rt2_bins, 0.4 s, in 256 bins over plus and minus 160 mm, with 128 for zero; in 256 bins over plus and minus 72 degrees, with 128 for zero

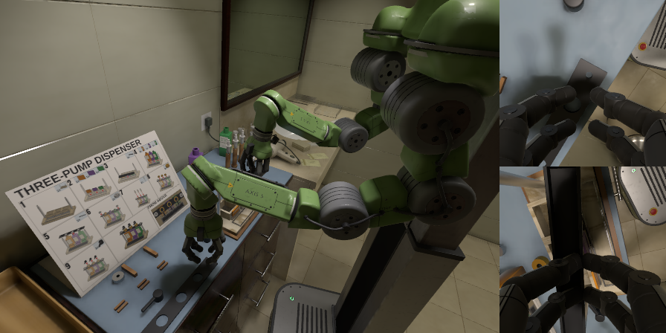R 404 -61 169, 14 -1 -99, -84 53 -13, 0, tips 18 -7 146, 18 6 146, -18 6 145, -18 -7 146. L 462 231 85, 0 -1 -100, -98 -19 0, 12, tips 18 14 146, 18 -14 147, -18 -14 146, -18 14 147. Base. Camera 287 656 650, 15 -84 -52, -97 -22 8

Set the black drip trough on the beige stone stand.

0 108 141 84 125 128 150 255 128 128 128 128 128 128 128 128 128 128 128 128 128 128 128 128 128 128 230 128 128 128 128 128 128 128 128 128 128 128 128 128 128 128
